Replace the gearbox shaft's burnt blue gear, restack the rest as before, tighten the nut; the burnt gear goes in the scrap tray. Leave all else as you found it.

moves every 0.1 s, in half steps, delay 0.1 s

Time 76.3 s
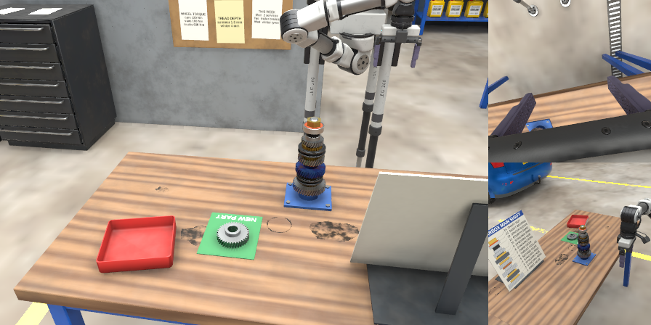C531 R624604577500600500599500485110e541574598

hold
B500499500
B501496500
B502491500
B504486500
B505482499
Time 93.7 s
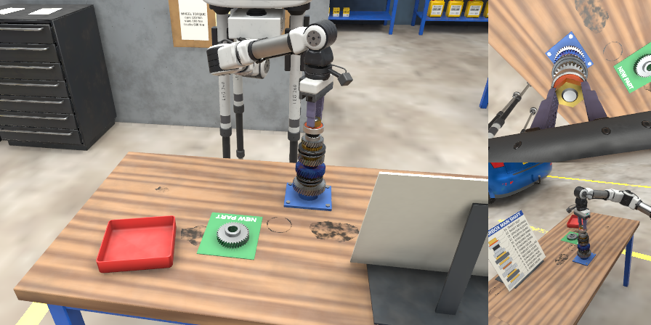C531 R547615496501600500455500411035e483588552

R498500502500384502500
R498500502500382502500
R498500502500382502500e502492502
R498500500500382502500
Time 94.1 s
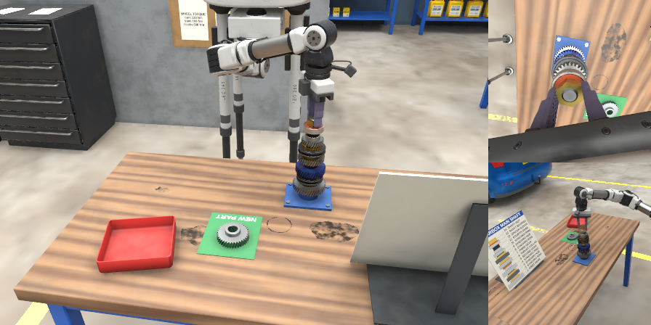C531 R547615496501600500535500406035e483588552

R498500500500382502500
R498500500500384502500
R498500500500384502500e502488504
R498500500500384502500
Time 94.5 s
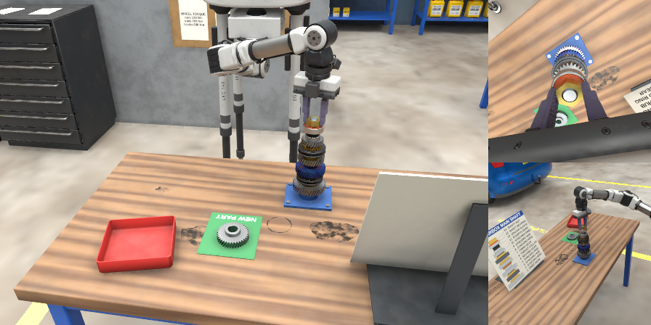C531 R547615496501600501593500462035e483588551

R498500500500392502500
R500500498500406502500
R500500498500442502500
R500500498498476502500
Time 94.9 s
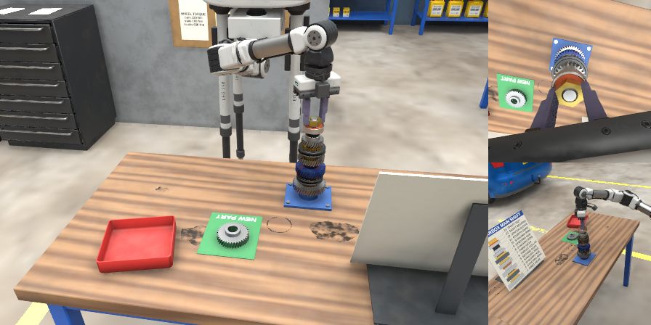C531 R547615496500600501595500532035e483588552

hold
hold
R500500500498500502515
hold
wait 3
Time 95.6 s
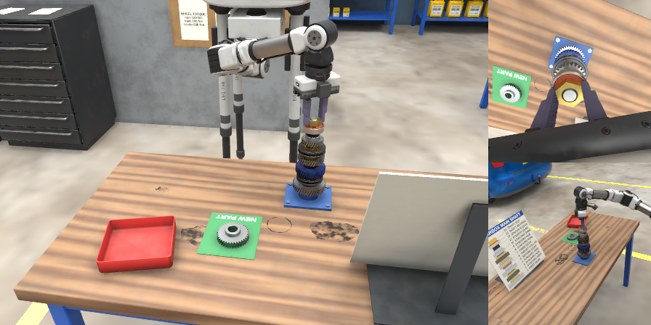C531 R547615496500600501593500537035e483588551

R500500500500502500500
R500500498500508500500
R500500498500538500500
R500500500500572500500
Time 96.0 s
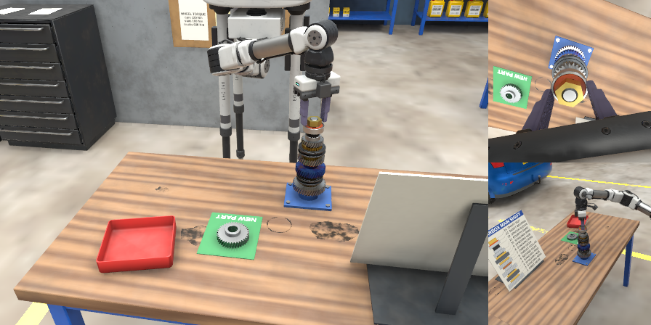C531 R547615496500600501594500535050e483588551

R500500500500598500500
R500502500498610500500
R500500500498616500500
R500500500500618500500e498476510
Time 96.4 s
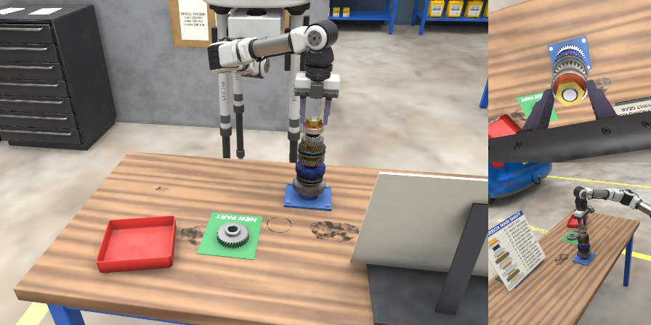C531 R547615496500600500596500474050e483586552

R500500500500618500500
R500500500498618500500
R500500500498616500500
R498498500500616500500
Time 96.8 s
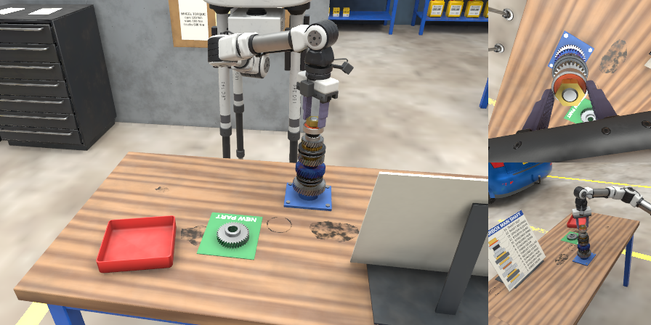C531 R547615496500600500545500411050e483581554

R500498500500618498500
R500500500498618500500
R500500500498616500500
R500500500500616500500e500498502
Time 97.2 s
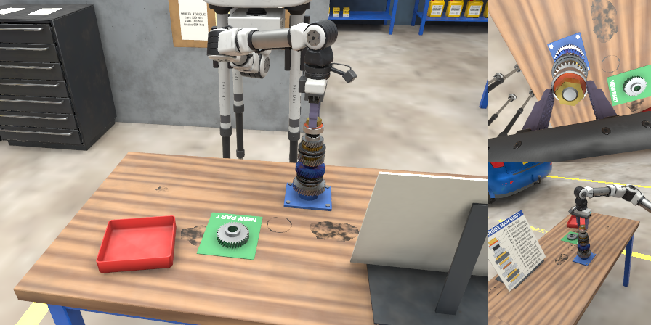C531 R547615496500600500465500406050e483577556

R498500500500618500500
R500502500500618500500e500504498
R500498500498618500500e498502500
R500500500498616500500
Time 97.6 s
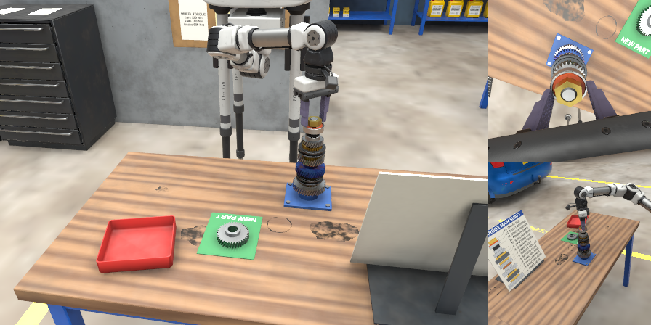C531 R546615496500600500407500463050e483576557

R500500498500616500500e500502500
R500500500500618500500
R500500500500618500500e502500500
R500500500498618500500e500504498
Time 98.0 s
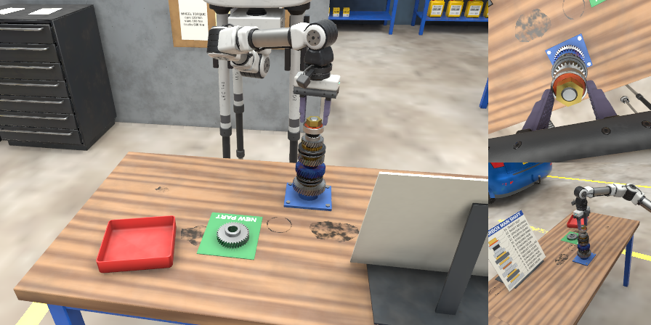C531 R547615496500600500410500543050e483577557

R502500500498616500500
R500500500500616500500e502494502
R500498500500608500500e502504498
R500500500500594500500
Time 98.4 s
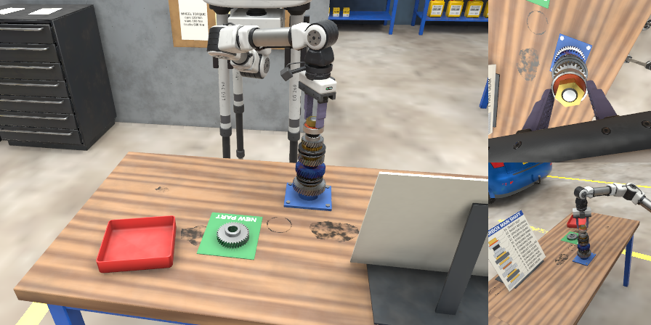C531 R547615496500600499471500596050e483576557

R500502500500558500500
hold
hold
R500500500500500500500
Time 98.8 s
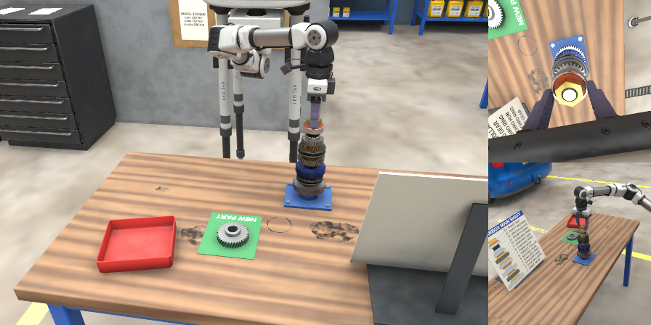C531 R547615496500600500515500599050e483576557

hold
R500500500
R500500500500500500460
R500500500500500500460
R500500500500500500460
R500500500500500500460
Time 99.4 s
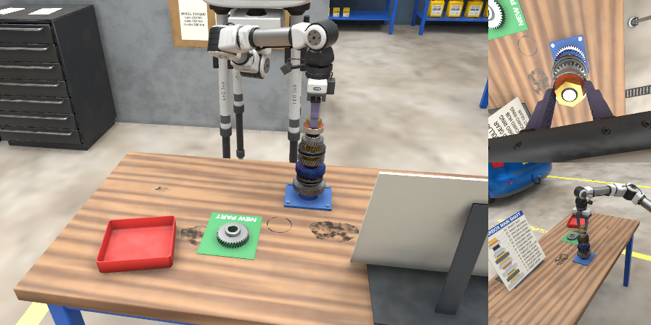C531 R547615496500600500516500599037e483576557

R500500500500500500490
R500500500500500500490
R500500500500494500490
R500500500500462500500
R500500500500426500500
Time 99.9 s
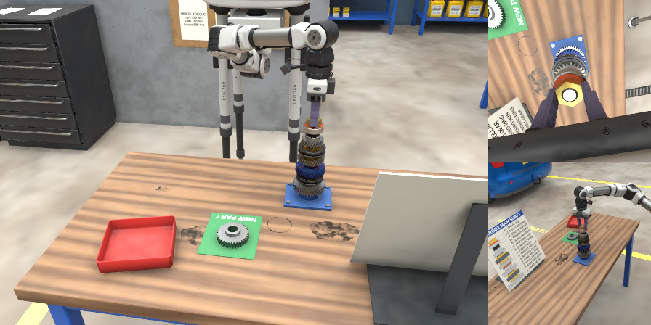C531 R547615496500600500514500599035e483576557

R500500500502400500500
R500500500502390500500
R500500500502384500500
R500500502502382500500
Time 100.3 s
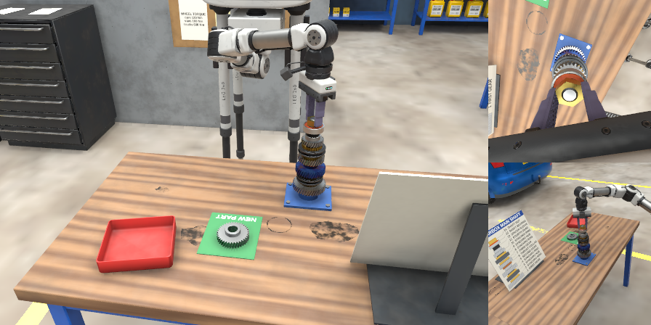C531 R547615496500600499453501588035e483579556

R500500502502382502500
R500500502502384502500e502524488
R500500502502384502500
R500500502502382502500
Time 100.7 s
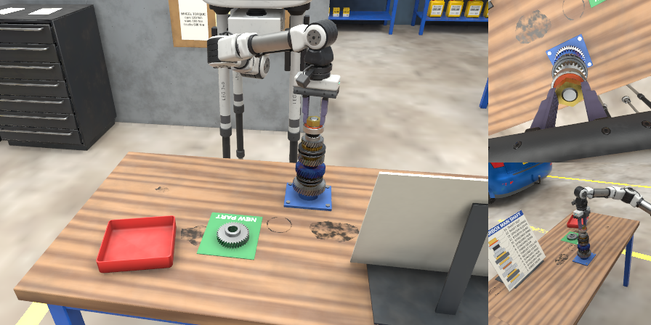C531 R547615496500600499403501525035e482583554

R500500502502382502500
R500500502502382502500
R500500502502382502500
R500500502502382502500e502498500
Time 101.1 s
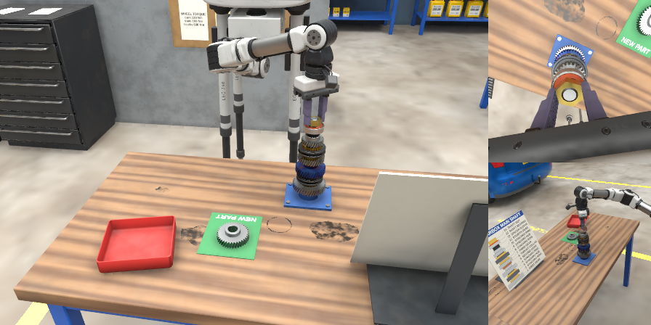C531 R547615496501600499416500446035e482587552

R500500502500384502500
R500500502500384502500
R500500502502382502500
R500500502502382502500e502488506
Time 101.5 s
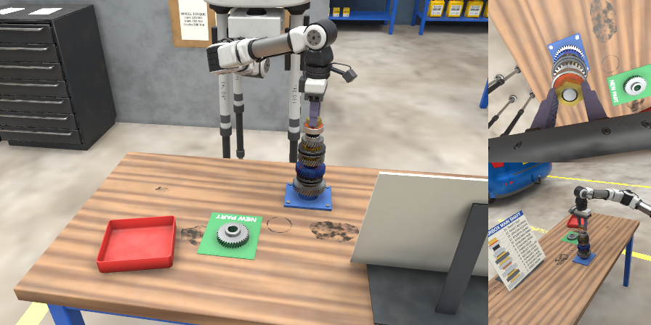C531 R547615496501600500483500401035e483587552

R500500502500382502500
R498500500500382502500
R498500500502382502500
R500500500502384502500e502492504
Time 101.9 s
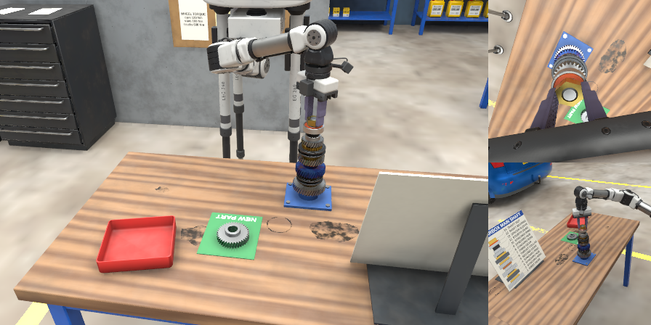C531 R547615496501600500562500422035e483587552

R500500500500384502500
R500500500500384502500
R500500500500390502500
R500500500500406502500
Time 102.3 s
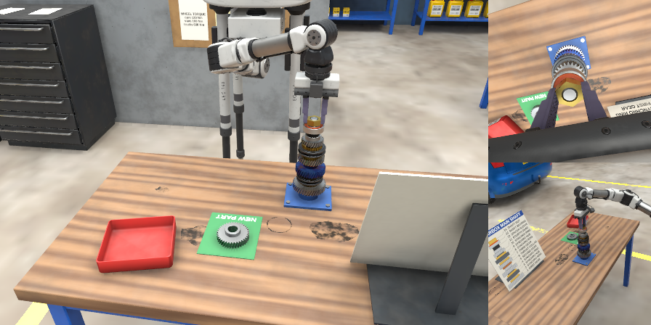C531 R547615496501600500600499492035e483587552

R500502500500442502500
hold
R500502500500496502500
hold
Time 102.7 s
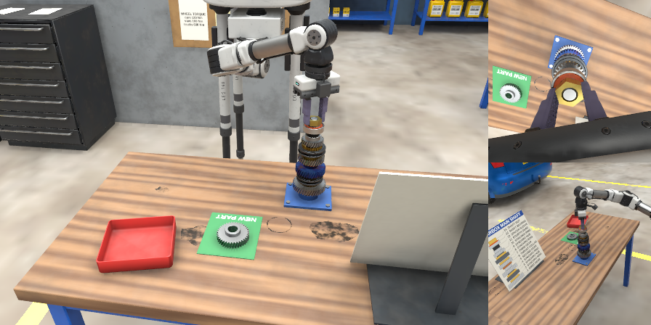C531 R547615496501600500593499536035e483589551

R500502500500500502515
hold
hold
hold
hold
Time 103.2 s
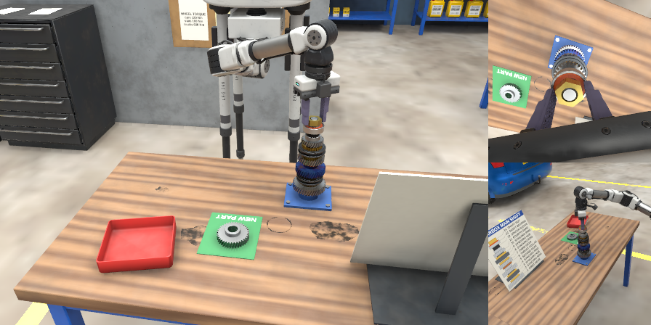C531 R547615496500600500593500536050e483589551

hold
R500498500500506500500
R500498500500536500500
R500500500500572500500
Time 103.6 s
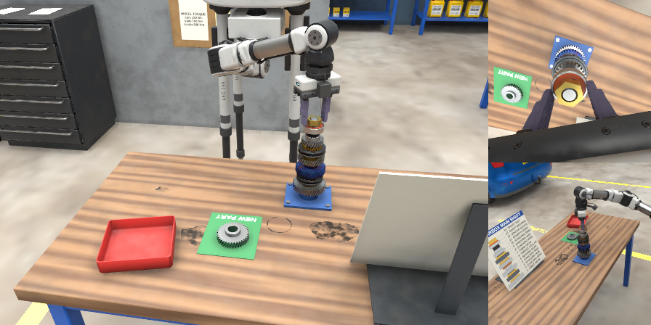C531 R547615496500600500595500533050e483588551

R500500500500600500500
R498500500498612500500
R500500500498616500500
R500500500500616500500
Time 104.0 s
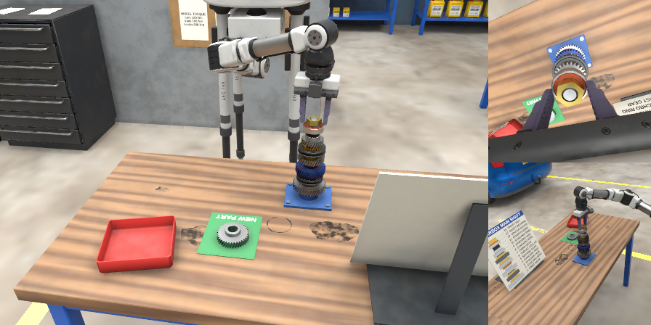C531 R547615496500600500593500463050e483586552

R500500500500618500500
R500500500498618500500
R500500500498618500500
R500500500500616498500e498476512
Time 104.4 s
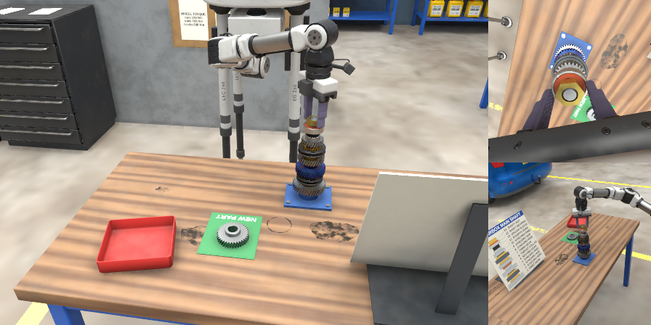C531 R547615496500600500536500407050e483583554

R500500500500616498500
R498498500498618500500
R500500500498618500500
R500500500500616500500
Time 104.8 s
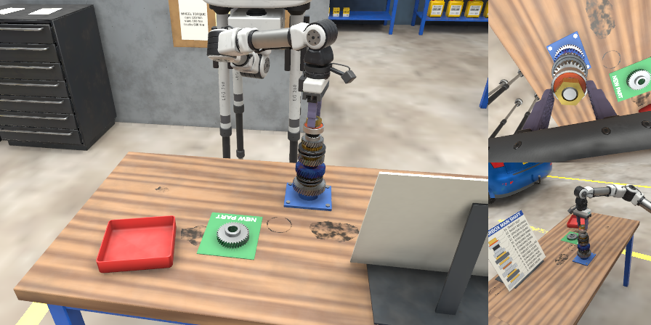C531 R547615496500600500455500411050e483578556

R500500500500616500500e502498500
R500500500500618500500
R500500500500618500500e500504498
R500498500498618500500e500504498
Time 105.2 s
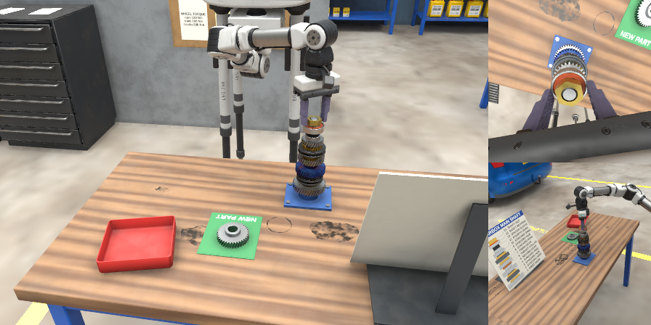C531 R547615496500600500404500473050e483576557

R500500500498616500500
R500502500500616500500e500502498
R500500500500618500500
R500500500500618500500e502498500
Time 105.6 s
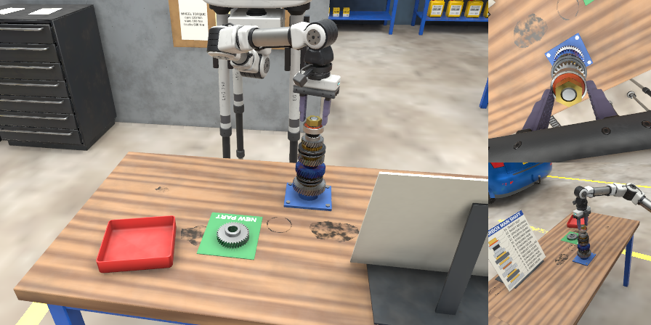C531 R547615496500600500415500552050e483576557

R498500500498616500500e500504498
R500500500500614500500
R500500500500608500500
R500498500500594500500
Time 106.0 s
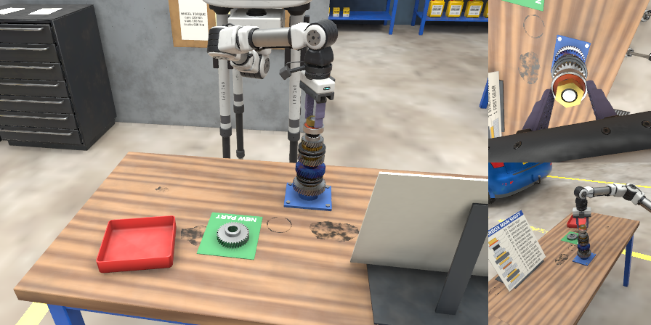C531 R546615496500600500480500598050e483577557

R500500500500558500500
R500500500500524500500
hold
hold
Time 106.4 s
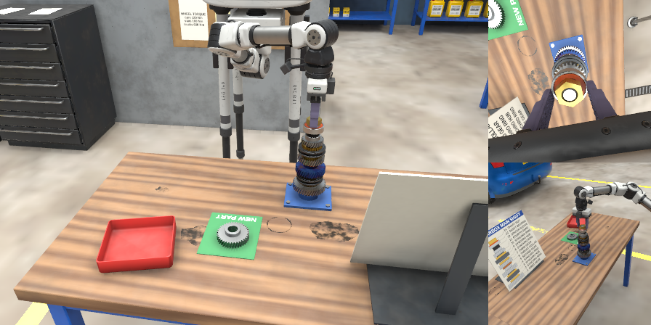C531 R547615496500600500516500599050e484574558

R500500500500498500460
R500500500500498500460
R500500500500500500460
hold
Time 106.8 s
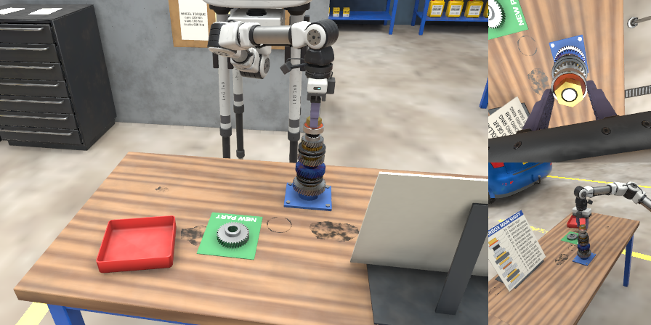C531 R547615496500600500515500599050e484574558

hold
R500500500500500500464
R500500500500494500500
R500500500500462500500
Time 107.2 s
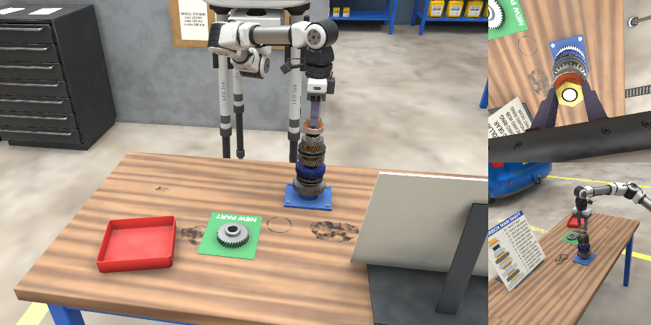C531 R547615496500600500515500599035e484574558

R500500500500426500500
R500500500500400500500
R500500500502390500500
R500500500502384500500
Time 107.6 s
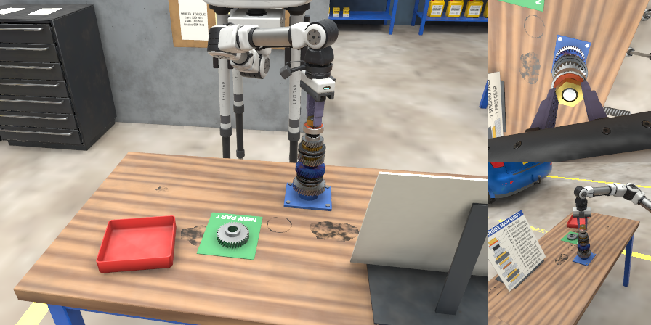C531 R547615496500600499462500593035e483576557

R500500502502384500500
R500500502502382500500
R500500502502382502500e498526488
R500500502502382502500
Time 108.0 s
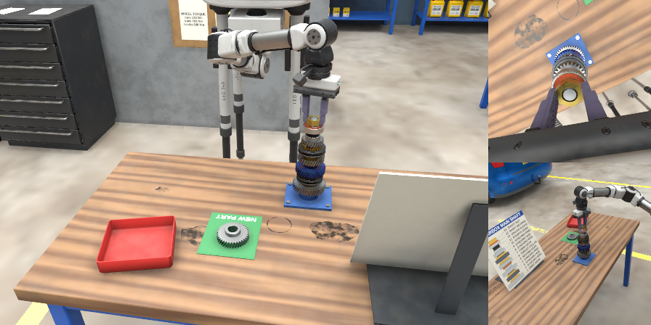C531 R547615496500600499406501535035e482580555

R500500502502384502500
R500500502502384502500
R500500502502382502500
R500500502502382502500
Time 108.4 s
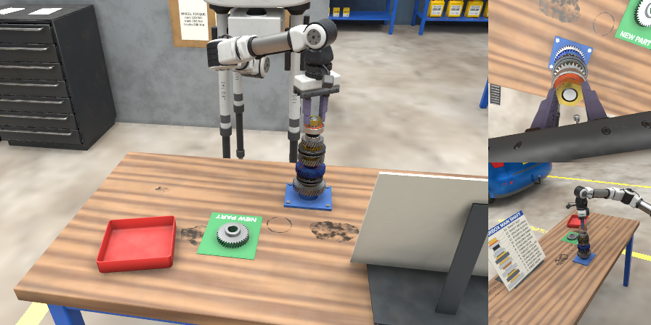C531 R547615496501600499411501455035e482584553

R500500502502382502500
R498500502500382502500e502504498
R498500502500382502500e502494502
R498500502500384502500
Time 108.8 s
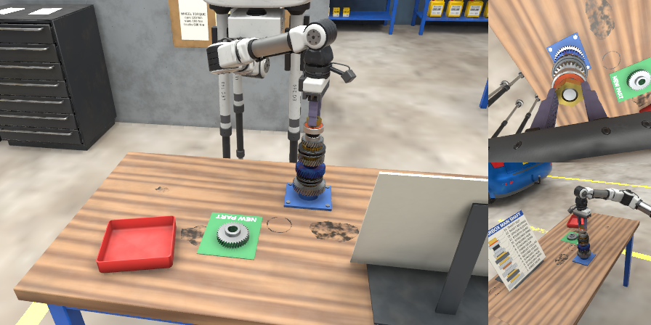C531 R547615496501600500474500403035e482587552

R498502502500384502500
R498500502500382502500
R498500500500382502500e502490502
R498500500500382502500
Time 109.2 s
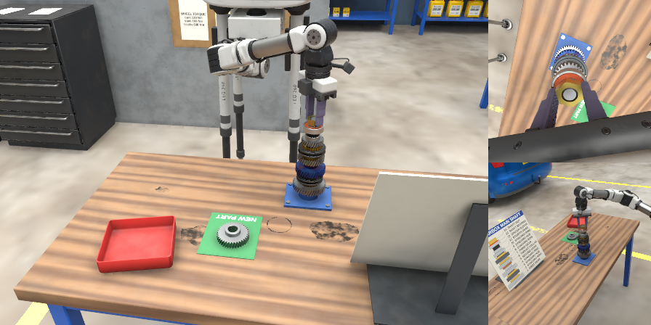C531 R547614496501600500554500416035e483588552

R498502500500384502500
R498500500500384502500e502504498
R498500500500384502500e502488504
R500502500500390502500
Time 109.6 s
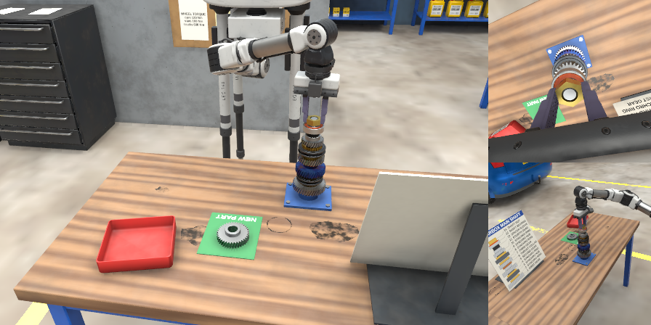C531 R547614496501600501598499482035e483587552

R500502500500406502500
R500502500500442502500
hold
hold
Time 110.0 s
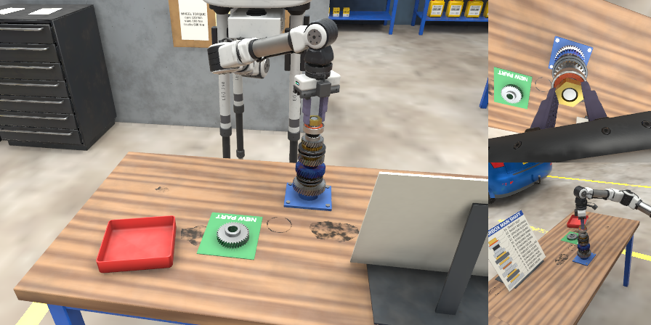C531 R547614496500600501593500536035e483587552

hold
R500502500500500502515
hold
hold
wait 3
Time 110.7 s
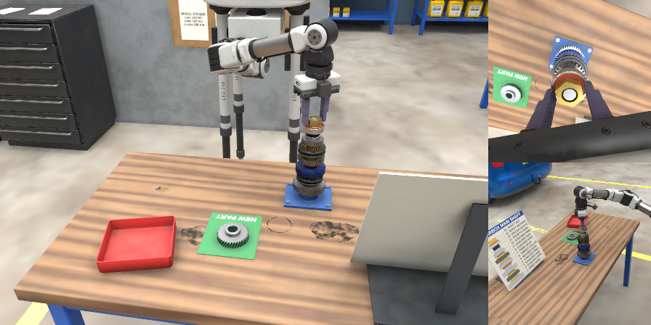C531 R547615496500600501593500536050e483587552

R500498500498520500500
R500498500498554500500
R498500500500586500500
R500500500500606500500
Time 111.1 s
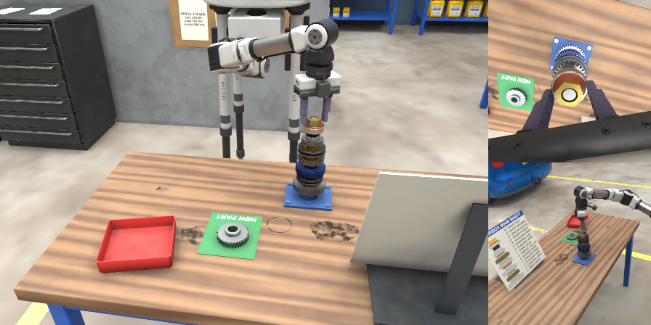C531 R547615496500600500598500520050e483586552

R500500500500616500500
R500500500498618500500
R500500500498616500500
R500498500498616500500
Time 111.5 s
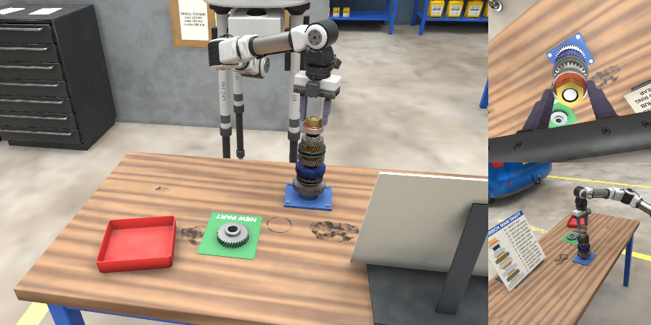C531 R547615496500600501583500445050e483584553

R500500500500618498500
R500500500498618498500e498474512
R498500500500618500500
R500498500500616500500
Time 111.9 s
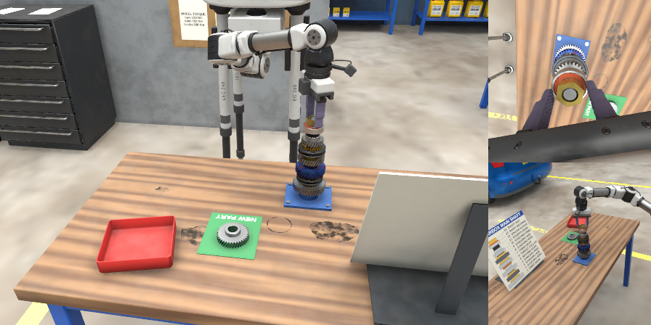C531 R547615496501600500516500401050e483580555

R500500498500616500500e502488506
R500500500498618500500e498498502
R500500500498618500500
R500500500498616500500e500502498
